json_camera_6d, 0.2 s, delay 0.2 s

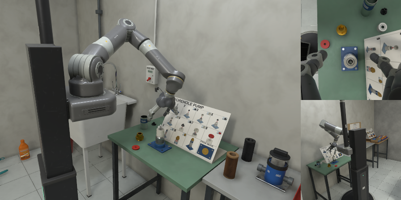R 50 97 1208, -30 73 62, 78 -19 60, 103, tips 0 -69 176, 30 123 159, 0 57 178, -30 125 157. Base. Camera 659, 4 -95 -30
{"arm": {"position": [0.050, 0.097, 1.208], "rotation": [-0.551, -0.661, 0.509, 0.778, -0.187, 0.600], "gripper": 0.103, "thumb": [0.000, -0.069, 0.176], "index": [0.030, 0.123, 0.159], "middle": [0.000, 0.057, 0.178], "ring": [-0.030, 0.125, 0.157]}, "base": [0.000, 0.000, 0.000]}

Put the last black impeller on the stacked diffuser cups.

{"arm": {"position": [0.014, 0.098, 1.273], "rotation": [-0.823, -0.475, 0.312, 0.470, -0.260, 0.843], "gripper": 0.071, "thumb": [0.000, -0.055, 0.176], "index": [0.030, 0.125, 0.157], "middle": [0.000, 0.037, 0.164], "ring": [-0.030, 0.124, 0.157]}, "base": [0.000, 0.000, 0.000]}
